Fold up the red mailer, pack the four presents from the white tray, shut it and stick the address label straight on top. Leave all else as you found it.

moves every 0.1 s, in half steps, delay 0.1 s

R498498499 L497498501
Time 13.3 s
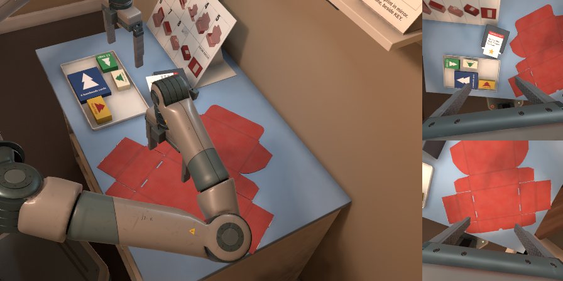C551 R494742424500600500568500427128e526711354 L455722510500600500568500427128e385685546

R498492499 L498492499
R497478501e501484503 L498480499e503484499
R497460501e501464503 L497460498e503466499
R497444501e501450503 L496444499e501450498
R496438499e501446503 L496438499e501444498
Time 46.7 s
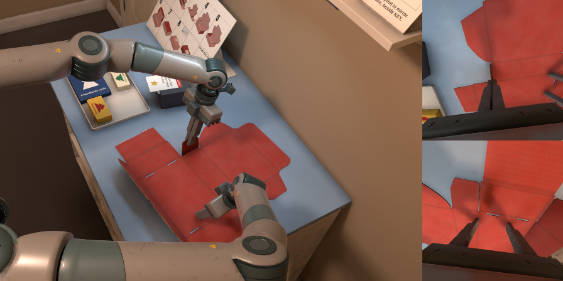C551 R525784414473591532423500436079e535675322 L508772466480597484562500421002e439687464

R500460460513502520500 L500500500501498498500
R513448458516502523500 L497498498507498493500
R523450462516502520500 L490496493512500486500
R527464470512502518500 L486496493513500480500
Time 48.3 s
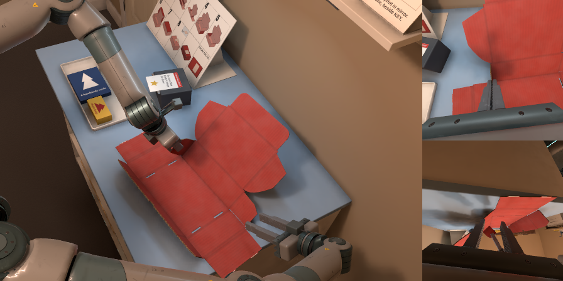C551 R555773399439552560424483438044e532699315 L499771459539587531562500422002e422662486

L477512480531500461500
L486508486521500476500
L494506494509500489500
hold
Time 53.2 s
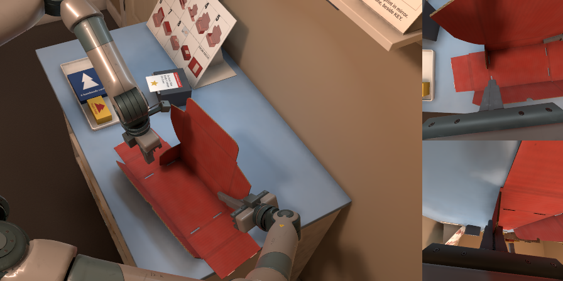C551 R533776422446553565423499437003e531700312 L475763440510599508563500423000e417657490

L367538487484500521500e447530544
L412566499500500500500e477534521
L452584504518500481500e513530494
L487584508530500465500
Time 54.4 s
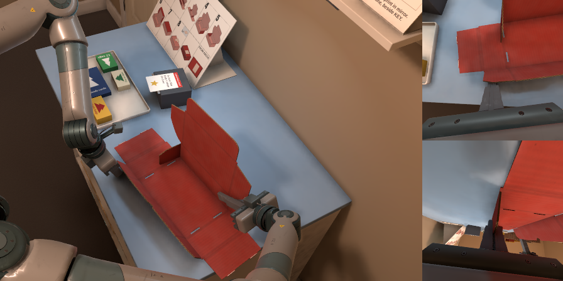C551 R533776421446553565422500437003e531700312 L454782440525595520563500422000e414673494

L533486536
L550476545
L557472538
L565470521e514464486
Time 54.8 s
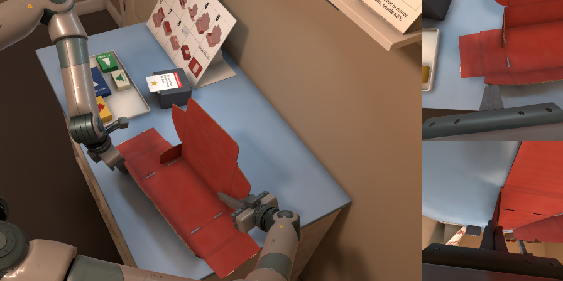C551 R533776421447553566422500438003e531700311 L459780445525595520563500422000e412669495

L576468505
L578470480
L574478465
L560488449
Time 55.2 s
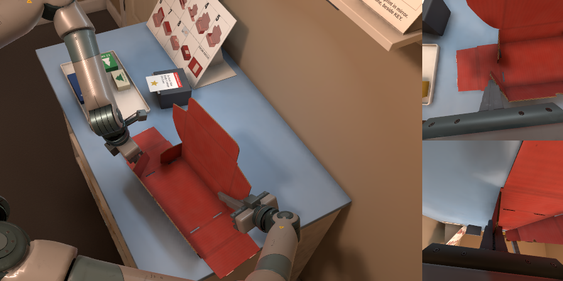C551 R533776421447553566422500438003e531700311 L471776447525595520563500422000e416664492

L545498443
L530504441
L515510441
L503512445
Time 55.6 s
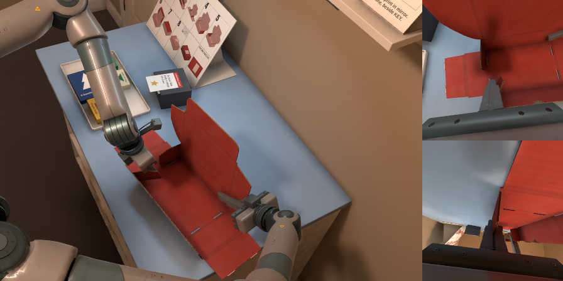C551 R533776421446553565423500437003e531700311 L480775439525595520563500422000e425665484

L496514452e529514467
Re502500508 L493510467e519510479
L496498485
L500460500
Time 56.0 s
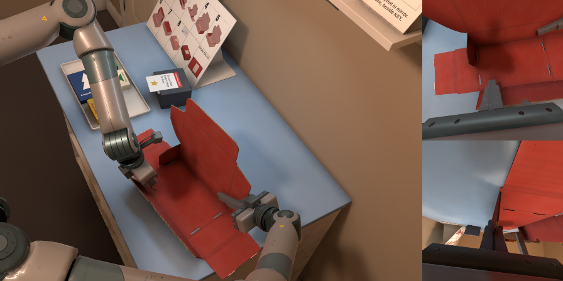C551 R533776421446553565423500437003e531700311 L481777430525595521563500423000e430667478

L503424514498498499500
L491404539489488495500
L470408567477476492500e407442582
L449436591462460489500e363464616
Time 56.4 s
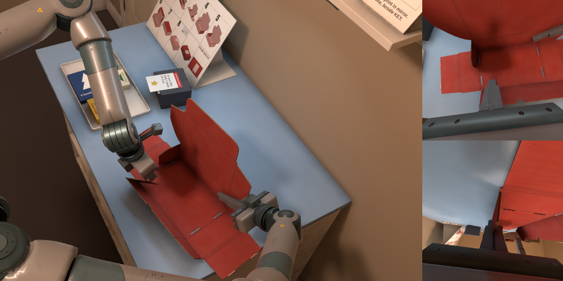C551 R533776421446553565423499437003e531699312 L481767431526595519565498424000e427660481

L436464604451446487500e330496630
L428490608441436487500e308536627
L428504613435432490500e290556615
L430518617431430495500e291568592
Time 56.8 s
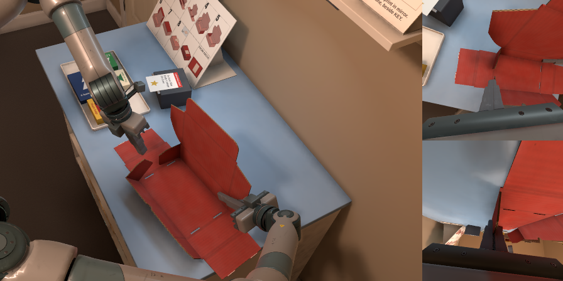C551 R533776421446553565423499437003e531699312 L472759448529596502583476449000e400657502

L434534622429430499500e307578564
L441552622427430505500
L449568620426430511500
R500492500503500502500 L465578599429436513500
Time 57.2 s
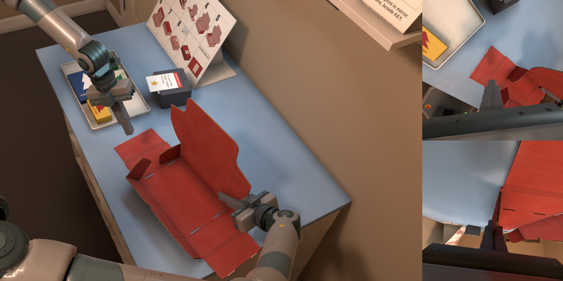C551 R533776421446553566422500437003e531699312 L460765468535590475593464501000e365670516

R502482497508500506500 L484586568435444515500
R503474495515500510500 L497578537450458515500
R506470492518500512500 L503558514465472510500
R503474492515500510500 L503534502479484506500
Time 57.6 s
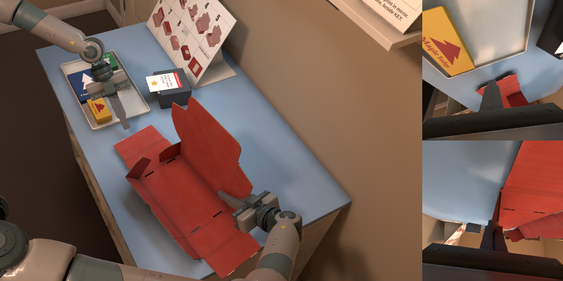C551 R533774421445550567422500437003e531700311 L456779483539580454588482544000e353688516

hold
hold
hold
R498498499502500501500
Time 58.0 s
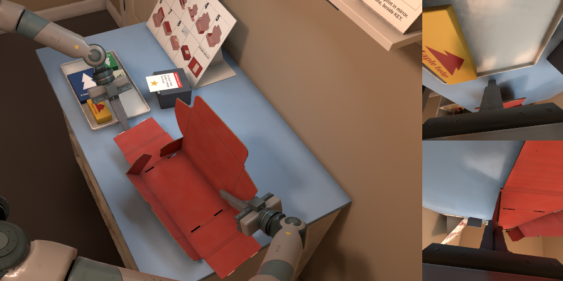C551 R534771420443543570423500437003e530702309 L457784483541576450585489552000e353693515

hold
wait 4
L499496497
hold
hold
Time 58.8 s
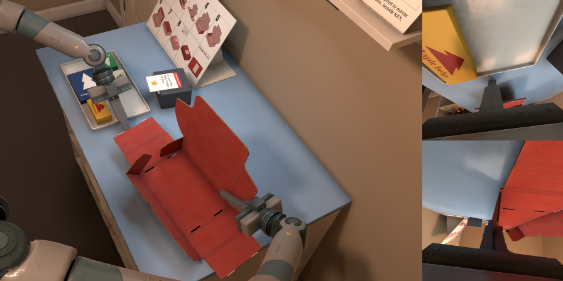C551 R534771420443543570423499437003e530702310 L457784483541576450585489552000e353693515

hold
L511498483
R498500499 L523496469
R497508501498500496500 L524486468
R493518503491500492500 L519468474
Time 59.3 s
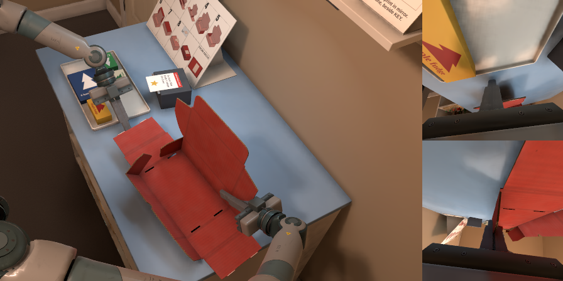C551 R534771420443543570423499437003e530702310 L459783481541576450585489552000e355693515

R492524504487500487500 L519438474e518460505
R491524506487500487500 L525410466
R492516504 L539396449500500500500
L547398433502500501525
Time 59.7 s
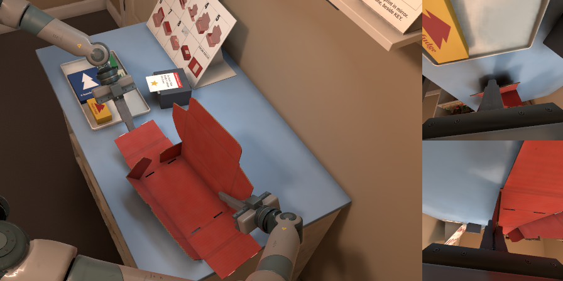C551 R533775421446552566422500437003e531700311 L463775476541576450585489552000e358687516

L541418412514504500500
L530440397529506500540
L511466404534502496540e585386480
L501486422530496494532e576402476
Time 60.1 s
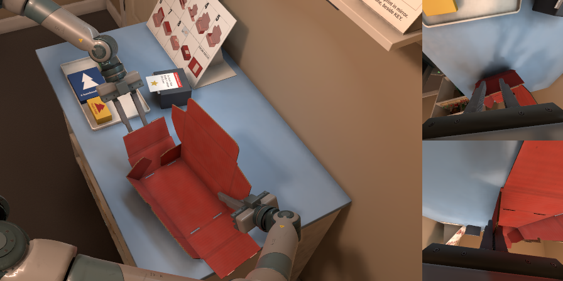C551 R533776421446553566422499437003e531700311 L470760463540580455586485550052e367673515

R499498502501500498500 L493498435526494493500e555448481
L489502440524494492500e538500489
L491504441524492492533e532540495
L489514426533490493500e563562484
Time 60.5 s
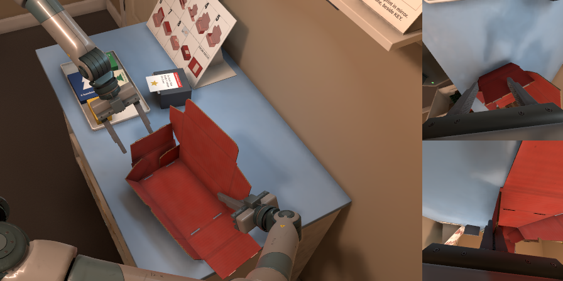C551 R533776421445553565423499436003e531700312 L470759450544585472583473548084e378661512

L490520410547488495512
L506526411551480495500
L526526431548474496482
L545518468535482502500
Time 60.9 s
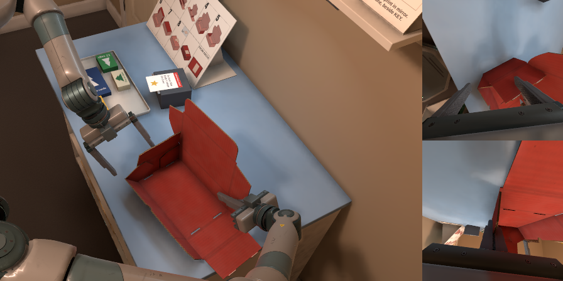C551 R532776421445553565423499436003e531700312 L468762437548588496579459546125e394672506

R497498501 L555508503523498508470e581482446
L556504525514512512500
R493498503 L549504530509520511500
L539514521506522521500
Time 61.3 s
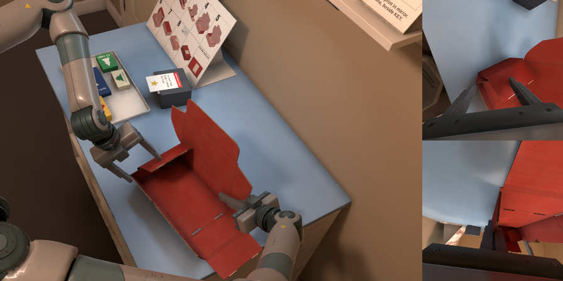C551 R533776421446553566422500437003e531700312 L477765434545588514578454543095e412672495

L532518509502522533523
L520522499497534541500
L506522494494548542500
L496520509496570528500
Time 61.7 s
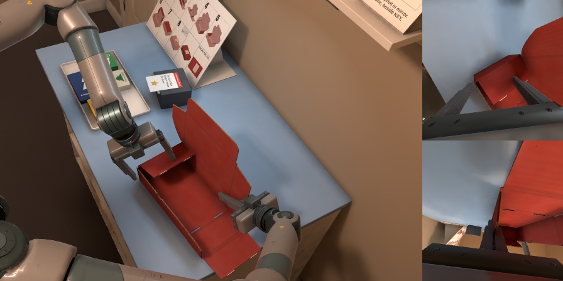C551 R533776421447553566422500438003e531700311 L483768436531594510590467529118e417666491

L494516527498588511500e469494525
L500514533491588492500e450498539
L507510526479574481500
L513510513468558479503
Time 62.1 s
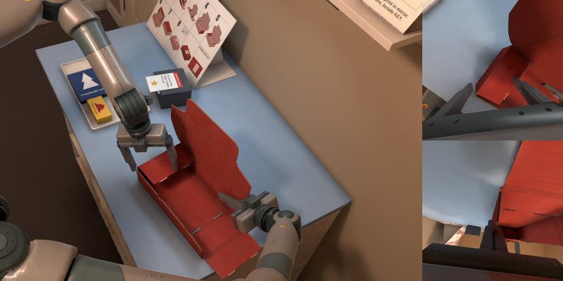C551 R533776421446553566422500437003e531700311 L483771439522597495596477485118e414664494

L516508508464550478503
L521514509479556484462e461580527
L526530512511572491500
L520540513536572500473
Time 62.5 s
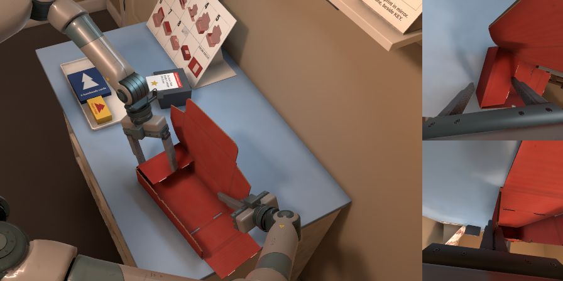C551 R533776421446553565423500437003e531700311 L486773442528591469583461459092e402673502

L512540515546558511500
L499534516543534521486
L491524518540516526500
L486514517534504525490
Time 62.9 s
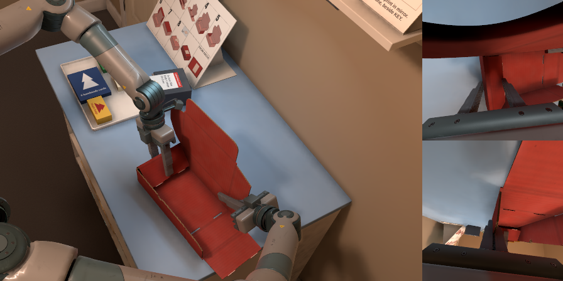C551 R533776421446553565423500437003e531700311 L488779444514597482563477426052e413674495

L485506516527500520483
L487498516518500512476
L486496514
L487496513505500503490
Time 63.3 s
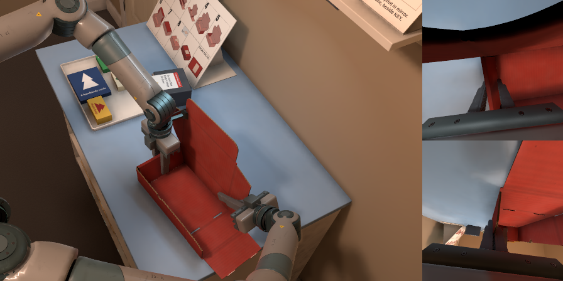C551 R533776421446553566423500437003e531700311 L487781447501600498563498422027e422671487

L489496509503498502490
L491496506502498501490
L495498504502500501490
L496498502502500501491
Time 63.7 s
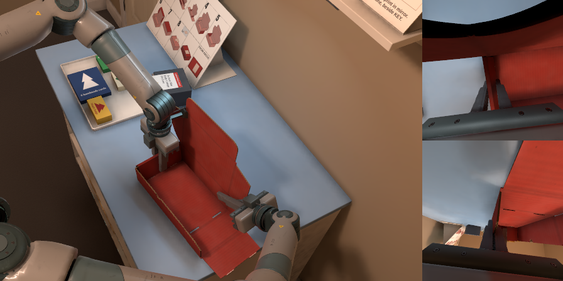C551 R532776422446553566422499437003e531701311 L486781448501600499563499422019e422670487

L496498502502500501492
L496498502502498501492
L496498502502498501493
L497498501502500501495
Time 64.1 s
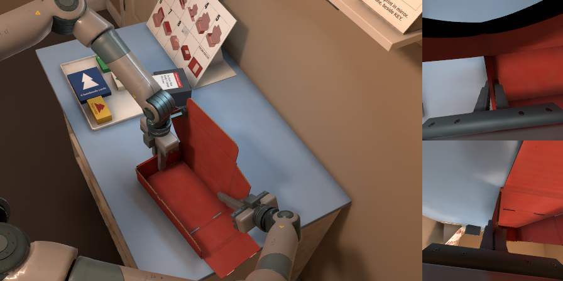C551 R533776421446553566422500437003e531701311 L485781448501600499563499422011e422670487

L497498501502500501495
L498498499500500500495
hold
R498498499501500498519
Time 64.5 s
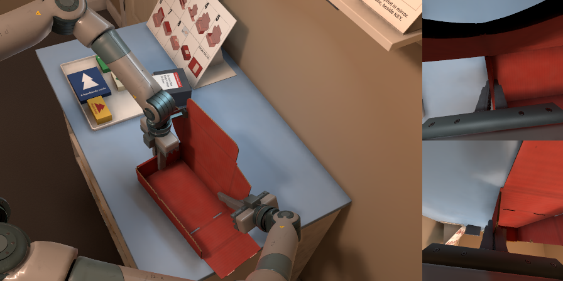C551 R533776421446553566422500437003e531701311 L485781448500600500563500422009e422670487

hold
hold
hold
R511496483
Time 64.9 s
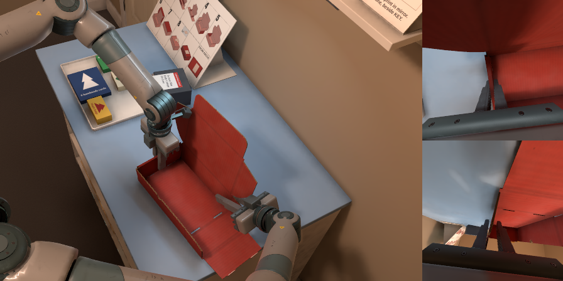C551 R533776421447553566422500437022e531701311 L486781448500600500563500422009e422670487

R536496452 L497498501
R561494423
R572494409
R576494404
